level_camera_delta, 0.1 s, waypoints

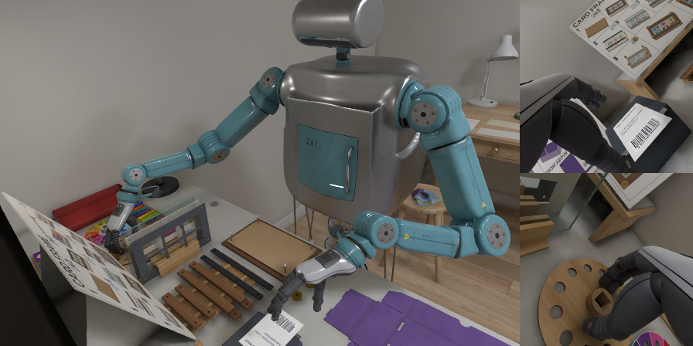R -469 655 842, 0 100 0, -48 0 -88, 49, tips 16 15 124, 24 78 125, 6 79 125. L 32 549 471, -41 88 -24, 76 48 44, 96, tips 15 12 123, 21 -106 124, 4 -106 125. Base. Camera 1496, -3 46 89, 100 8 0

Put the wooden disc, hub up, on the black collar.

R499499500501501500483t499509500i499491500m500492500 L500501500501500500500 B500500500
